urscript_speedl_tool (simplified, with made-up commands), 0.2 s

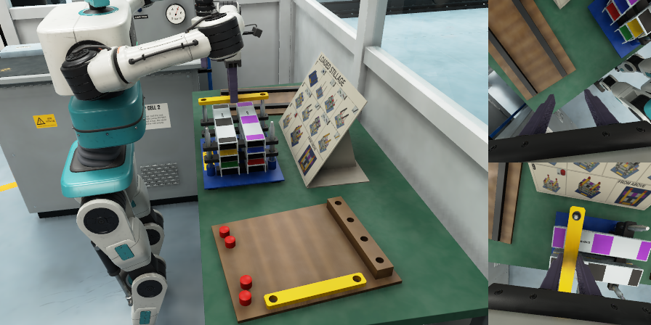R -55 524 1194, 0 100 0, 14 0 -99, 29. L -151 501 1480, 0 100 0, -38 0 -92, 68. Base. Camera 1539, -2 55 84, 100 4 0

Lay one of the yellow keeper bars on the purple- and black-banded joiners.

right: speedl(in_tool([0.000, -0.003, 0.043, 0.00, 0.00, 0.00]), a=5)
right: rq_move(255)
left: speedl(in_tool([0.000, 0.000, 0.000, 0.00, 0.00, 0.00]), a=5)
left: rq_move(120)
set_base([0.000, 0.000, 0.00])
